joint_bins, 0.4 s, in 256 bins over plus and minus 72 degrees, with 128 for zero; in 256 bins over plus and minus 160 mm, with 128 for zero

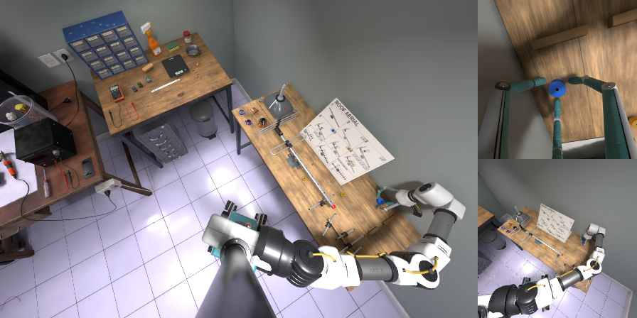R joints 62 75 -65 50 -93 79 58, 488 -709 16, 3 -2 -100, -9 100 -2, 55, tips 0 -34 200, 29 17 199, -29 17 199. Torso joints 335. Base. Camera 69 7 1034, 34 14 -93, 36 -93 -1

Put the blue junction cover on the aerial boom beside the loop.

128 128 128 127 128 128 128 80 128 128 128 128 128 128 128 128 128 128 128 128 128
